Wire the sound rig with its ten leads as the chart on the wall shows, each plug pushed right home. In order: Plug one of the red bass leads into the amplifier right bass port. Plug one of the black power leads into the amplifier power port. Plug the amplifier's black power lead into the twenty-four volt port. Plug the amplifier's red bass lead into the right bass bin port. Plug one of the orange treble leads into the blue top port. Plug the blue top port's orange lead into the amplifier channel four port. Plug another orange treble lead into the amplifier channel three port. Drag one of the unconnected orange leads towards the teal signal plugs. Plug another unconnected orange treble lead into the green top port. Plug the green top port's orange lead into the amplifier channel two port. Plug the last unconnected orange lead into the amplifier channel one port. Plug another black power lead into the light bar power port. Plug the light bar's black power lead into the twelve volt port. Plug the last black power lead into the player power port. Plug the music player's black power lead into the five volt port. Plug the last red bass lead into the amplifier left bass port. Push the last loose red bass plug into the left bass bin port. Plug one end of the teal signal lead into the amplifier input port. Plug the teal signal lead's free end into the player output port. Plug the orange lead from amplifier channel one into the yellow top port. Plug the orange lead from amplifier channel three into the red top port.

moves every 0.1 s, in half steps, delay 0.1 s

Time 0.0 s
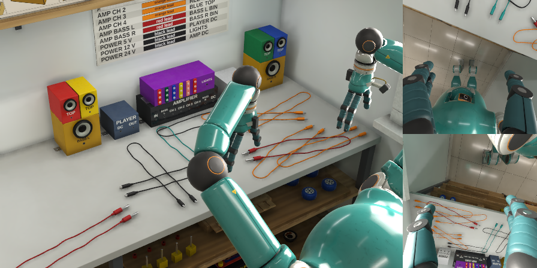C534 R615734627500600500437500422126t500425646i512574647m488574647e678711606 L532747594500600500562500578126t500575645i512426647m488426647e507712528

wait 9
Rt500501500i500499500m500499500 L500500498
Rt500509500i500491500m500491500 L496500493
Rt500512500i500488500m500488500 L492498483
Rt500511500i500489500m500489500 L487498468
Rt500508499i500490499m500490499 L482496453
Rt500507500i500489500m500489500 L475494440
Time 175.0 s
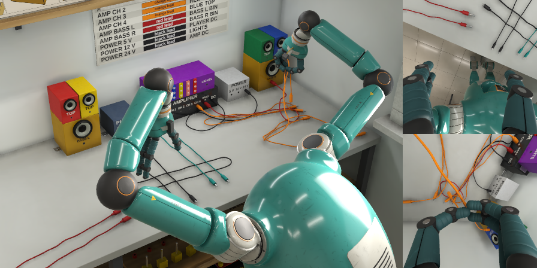C534 R578754732479592532419466547000t500492630i512503631m488503631e644735674 L476743582500600500559500581126t500575645i512426647m488426647e456718518

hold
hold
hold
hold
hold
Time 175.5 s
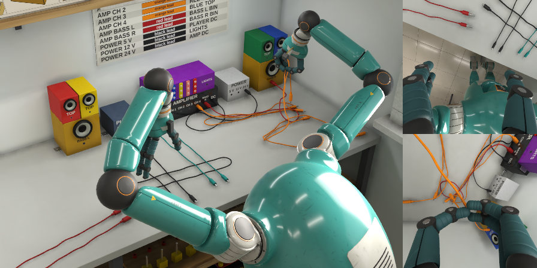C534 R578754732479592532419466547000t500492630i512503631m488503631e644735674 L476743582500600500559500581126t500575645i512426647m488426647e456718518

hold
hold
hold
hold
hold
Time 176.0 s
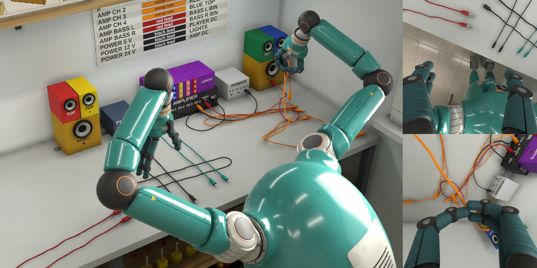C534 R578754732479592532419466547000t500492630i512503631m488503631e644735674 L476743582500600500559500581126t500575645i512426647m488426647e456718518

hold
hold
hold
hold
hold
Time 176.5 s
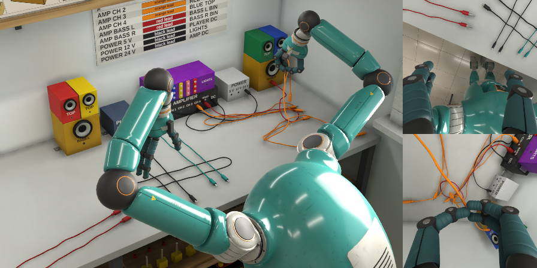C534 R578754732479592532419466547000t500492630i512503631m488503631e644735674 L476743582500600500559500581126t500575645i512426647m488426647e456718518

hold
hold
R481508490
R462516478500496502500
R446522467500494502500
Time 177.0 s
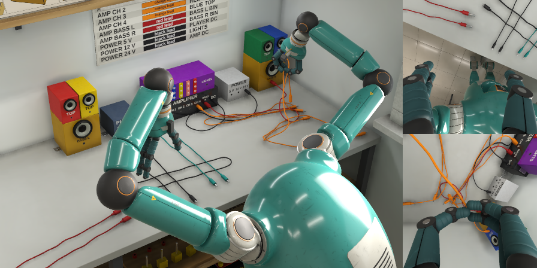C534 R575755731479592532419465547000t500492630i512503631m488503631e644735675 L476743582500600500559500581126t500575645i512426647m488426647e456718518

R434526461500494502500e484510520
R429530458500494502500
R429530458500492502500
R433532455500492502500
R437536454500494500500
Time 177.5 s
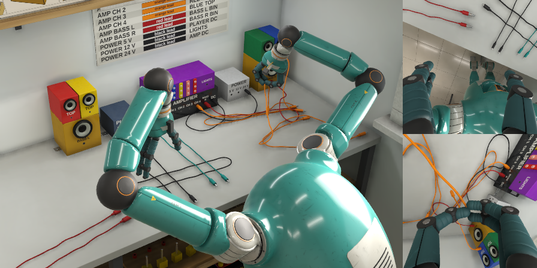C534 R556764718475592532416463541000t500492630i512503631m488503631e638737681 L476743582500600500559500581126t500575645i512426647m488426647e456718518

R442542451500496498500
R450548448497496495500
R459554445494498493500
R468558446496500493500
R471558443496500491500
